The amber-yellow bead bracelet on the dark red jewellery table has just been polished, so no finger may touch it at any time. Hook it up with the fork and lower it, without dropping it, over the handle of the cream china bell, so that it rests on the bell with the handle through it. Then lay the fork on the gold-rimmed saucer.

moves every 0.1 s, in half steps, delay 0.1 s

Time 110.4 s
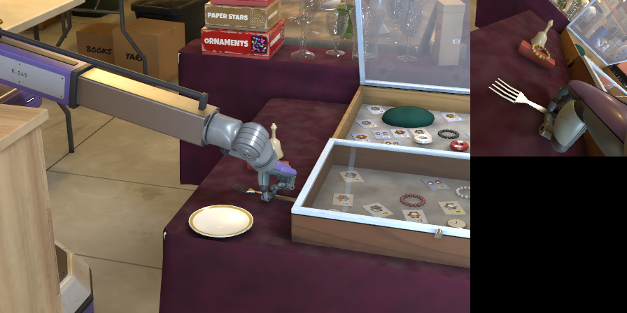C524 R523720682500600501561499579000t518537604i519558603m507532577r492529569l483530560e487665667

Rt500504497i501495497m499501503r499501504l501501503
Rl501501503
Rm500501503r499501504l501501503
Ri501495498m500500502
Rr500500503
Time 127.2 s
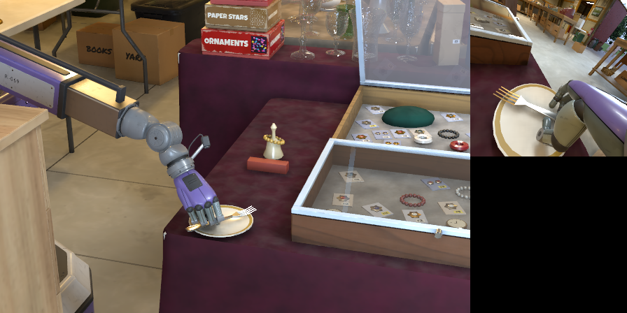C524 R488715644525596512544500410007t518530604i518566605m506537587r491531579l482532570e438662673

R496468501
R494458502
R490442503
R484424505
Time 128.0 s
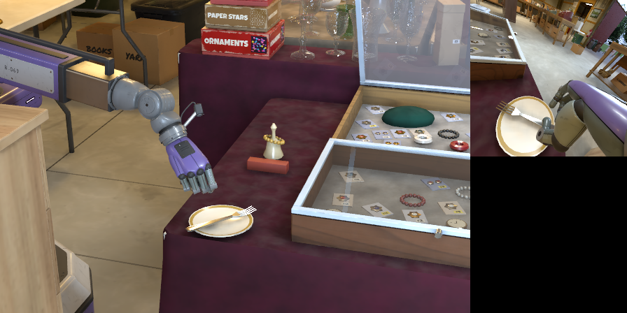C524 R483693646525596512544500410007t518529604i518566605m506537587r491531579l482532570e434644675

R491466502
R496484501
hold
hold
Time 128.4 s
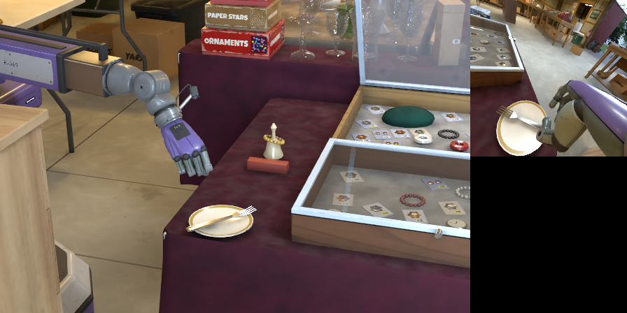C524 R482685646525596512544500410007t518529604i518566605m506537587r491531579l482532570e432637676

hold
hold
hold
hold
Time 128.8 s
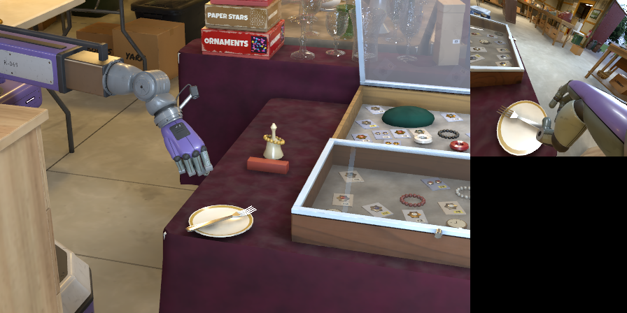C524 R482685646525596512544500410007t518529604i518566605m506537587r491531579l482532570e432637676

hold
hold
hold
hold
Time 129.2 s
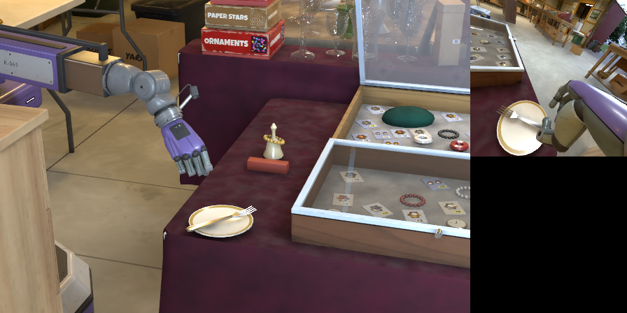C524 R482685646525596512544500410007t518529604i518566605m506537587r491531579l482532570e432637676

done
